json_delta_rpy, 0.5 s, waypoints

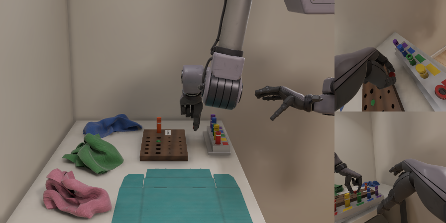R 489 61 132, -6 89 -44, 70 35 62, 96, tips 15 -12 123, 26 105 124, 5 106 125, -16 106 122, -40 102 103. L 423 320 73, 0 1 -100, -100 6 0, 4, tips 15 -32 124, 21 -59 126, 5 -44 66, -12 -41 59, -27 -38 54. Base. Camera -1129 424 533, 97 0 -25, 0 -100 0

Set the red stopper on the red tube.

{"right": {"position": {"x": -0.6, "y": -0.6, "z": -0.3}, "thumb": {"thumb_x": -0.1, "thumb_y": 0.1, "thumb_z": 0.0}, "index": {"index_x": 0.0, "index_y": -0.1, "index_z": 0.0}, "middle": {"middle_x": 0.0, "middle_y": -0.1, "middle_z": 0.0}, "ring": {"ring_x": 0.0, "ring_y": -0.1, "ring_z": 0.0}}, "left": {"position": {"x": -70.4, "y": -58.5, "z": 36.3}, "rotation": {"roll": -0.1, "pitch": 0.2, "yaw": -7.0}, "grip": 0.00, "thumb": {"thumb_x": 1.1, "thumb_y": -6.2, "thumb_z": -1.7}, "index": {"index_x": -1.0, "index_y": 6.7, "index_z": -2.1}, "middle": {"middle_x": 0.0, "middle_y": -0.5, "middle_z": -1.1}, "ring": {"ring_x": 0.1, "ring_y": -0.4, "ring_z": -0.5}, "little": {"little_x": 0.1, "little_y": -0.6, "little_z": -0.6}}}
